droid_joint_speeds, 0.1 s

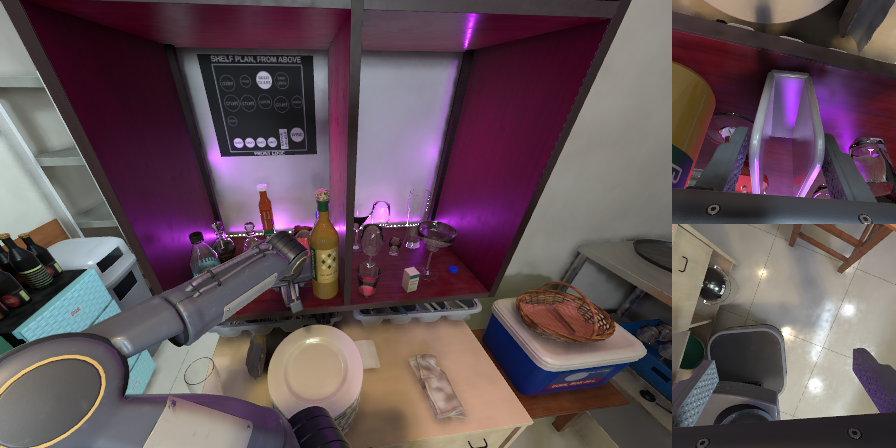R joints -13 -11 2 94 -22 93 11, 333 -270 505, 17 0 -99, 0 -100 1, 110. L joints 0 -35 -35 119 -61 60 -127, 170 554 371, 15 50 -85, -96 30 0, 56. Torso joints 591. Base. Head 58 30. Camera 19 77 840, 47 73 -50, 84 -54 0

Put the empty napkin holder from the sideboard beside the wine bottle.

[0.00, 0.00, 0.00, 0.00, 0.00, 0.00, 0.00, 0.00, 0.00, 0.00, 0.00, 0.00, 0.00, 0.00, 0.00, 0.42, 0.000, 0.000, 0.000, 0.00, 0.00, 0.00]
